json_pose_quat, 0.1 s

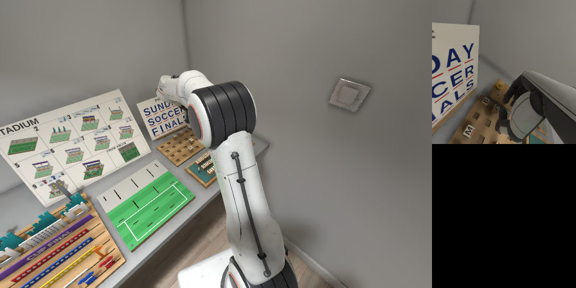R 720 -73 52, -1 0 -100, 40 -92 0, 5, tips 24 48 154, 26 85 157, 8 62 105, -14 57 94, -30 56 85. Camera 18 125 637, 66 -27 -70, -38 -92 0
{"arm": {"position": [0.720, -0.073, 0.052], "rotation": [0.001, -0.979, -0.204, 0.003], "gripper": 0.005, "thumb": [0.024, 0.048, 0.154], "index": [0.026, 0.085, 0.157], "middle": [0.008, 0.062, 0.105], "ring": [-0.014, 0.057, 0.094], "little": [-0.030, 0.056, 0.085]}}

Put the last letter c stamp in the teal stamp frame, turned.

{"arm": {"position": [0.723, -0.072, 0.047], "index": [0.025, 0.085, 0.156]}}
